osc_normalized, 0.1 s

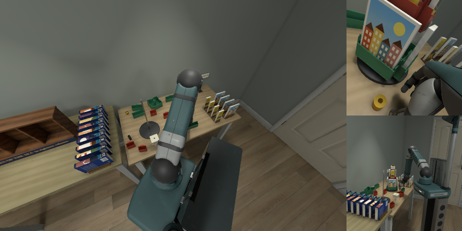R 154 -477 64, 21 -3 -98, -13 -99 0, 23, tips 15 20 124, 15 73 125, 6 43 74. Base. Head -62 50. Camera -25 105 873, 29 -57 -77, -89 -46 0

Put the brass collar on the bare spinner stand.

[0.000, 0.000, 0.000, 0.004, 0.000, 0.004, 0.52, 0.000, 0.000, 0.000, 0.000, 0.000, 0.000, 0.000, 0.000, 0.000, 0.000, 0.000, 0.000, 0.000, 0.000]
